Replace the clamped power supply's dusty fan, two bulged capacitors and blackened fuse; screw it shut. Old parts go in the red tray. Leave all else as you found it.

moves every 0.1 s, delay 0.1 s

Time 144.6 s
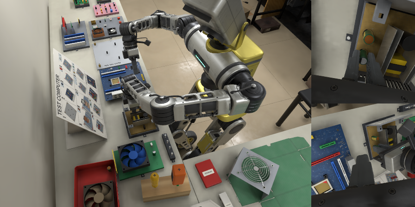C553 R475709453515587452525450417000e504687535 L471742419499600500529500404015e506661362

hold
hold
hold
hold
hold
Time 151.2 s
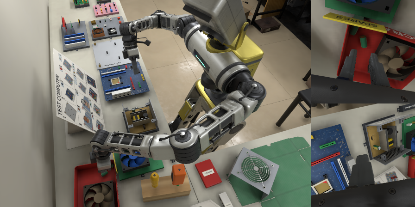C553 R475709453515587452526450417000e504687535 L447728339485599496529501404025e522657327

L548496519501500496500e522485478
L549501519501500495500e520488482
L549505520502500495500e518492485
L549507520502500495500
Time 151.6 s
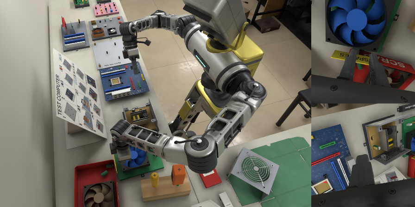C553 R475709453515587452526450417000e504687535 L465727347490599497529500404025e532650317

L549507520501500495500
L549509519501500495500
L546510518501500496500
L541513516501500496500
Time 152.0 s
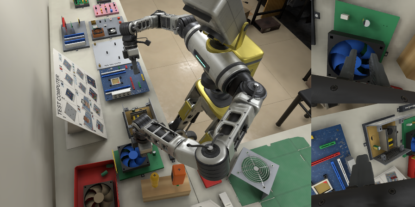C553 R475709453515587452526450417000e504687535 L488730357497600499529500404025e539649312

L526520511501500497500e501507499
L511526505
L502525501
L500519500
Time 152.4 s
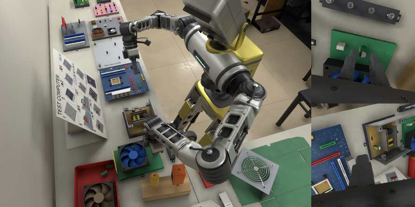C553 R475709453515587452525450417000e504687535 L498738361500600500529500404025e540652310

L500511500
hold
hold
L499499500500500500476
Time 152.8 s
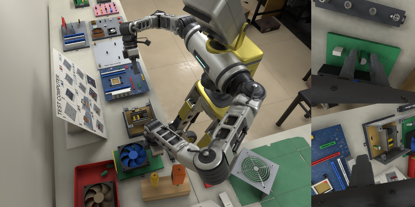C553 R475709453515587452526450417000e504687535 L498743361500600500529500404025e539656311

hold
L500500500
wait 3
L500495500
L500488500
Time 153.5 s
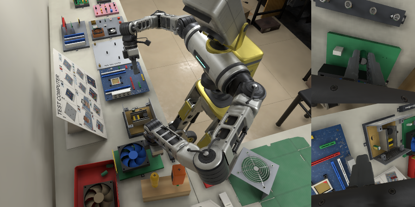C553 R475709453515587452526450417000e504687535 L498743361500600500529500404015e539656311

L500481500
L500476501
L498469507e501482500
L496468516e493481506
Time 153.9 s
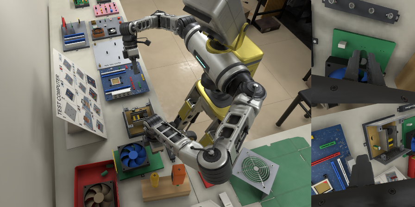C553 R475709453515587452526450417000e504687535 L498734361500600500529500404015e540652310

L491479531e479489516
L488492543e467497527
L486498549e464501532
L486499550e466501535
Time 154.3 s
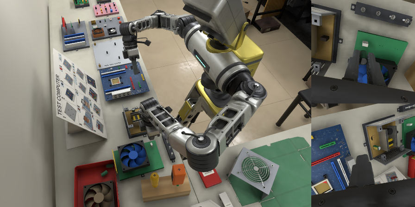C553 R475709453515587452525450417000e504687535 L493726376500600500529500404015e532647317

L487500550e469502537
L486500550
L486499550
L487499550
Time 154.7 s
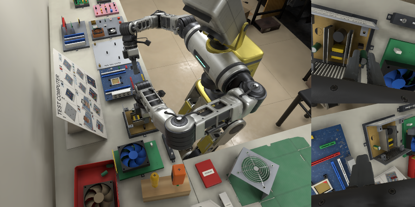C553 R475709453515587452526450417000e504687535 L488726395500600500529500404015e518648333

L486499549
L487502547e484505545
L490515536
L493528523
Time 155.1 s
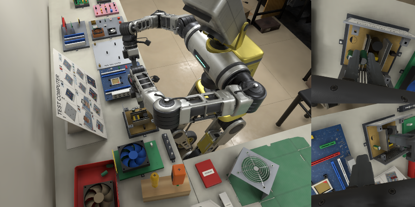C553 R475709453515587452526450417000e504687535 L481727418500600500529500404015e509651352

L497532510
L499528502
L500517500
hold
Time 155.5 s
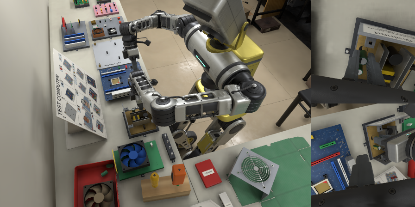C553 R475709453515587452526450417000e504686535 L480739422500600500529500404015e507659360

hold
L500500499
hold
L501502499
L501504500
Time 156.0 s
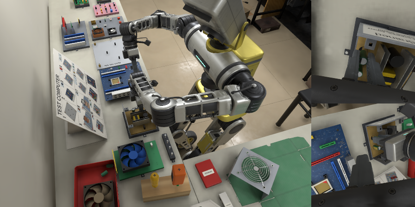C553 R475709453515587452526450417000e504686535 L480740422500600500529500404015e507660360

L501506500
L500507500
L500508500
L500510499
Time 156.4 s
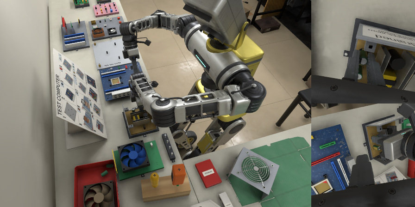C553 R475709453515587452526450417000e504686535 L480741422500600500529500404015e507661360

hold
L501507499
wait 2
L501503499
L501500499
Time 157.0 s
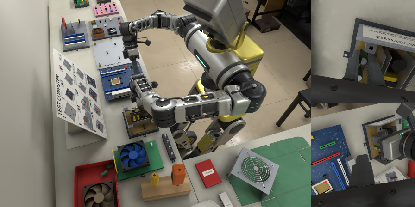C553 R475709453515587452526450417000e505686535 L480742422500600500529500404015e507662360

L501499499
hold
hold
L501499499500500500510
hold
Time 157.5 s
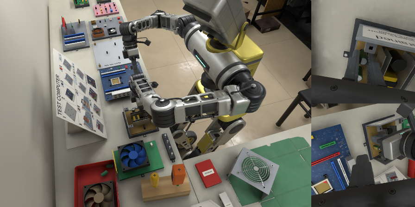C553 R475709453515587452526450417000e504687535 L480742422499600500529501404015e507662360

hold
L500500500
hold
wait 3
L500485500e499487500
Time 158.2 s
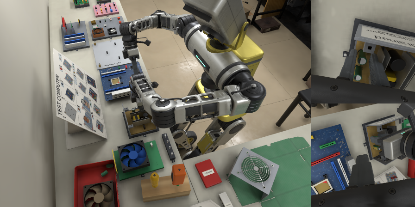C553 R475709453515587452526450417000e504686535 L480742422499600500529500404025e507661360

L500470498
L502469487
L505477473
L507487461
